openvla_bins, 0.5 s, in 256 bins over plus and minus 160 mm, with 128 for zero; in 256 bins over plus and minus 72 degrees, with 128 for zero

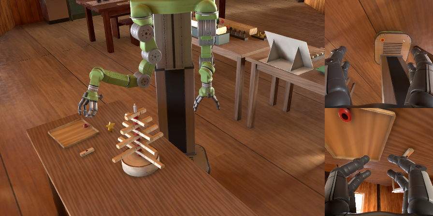R -461 39 2025, -28 96 4, 79 25 -56, 36, tips 18 -26 146, 18 26 146, -18 26 147, -18 -26 147. L 280 -3 2128, 6 87 48, -100 7 -2, 126, tips 18 74 147, 18 -74 147, -18 -74 147, -18 74 147. Base. Camera 1131, -6 -87 -48

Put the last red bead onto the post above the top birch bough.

98 141 199 125 171 161 73 128 128 128 128 128 128 128 128 128 128 128 128 128 128 128 128 128 128 255 128 128 128 128 128 128 128 128 128 128 128 128 128 128 128
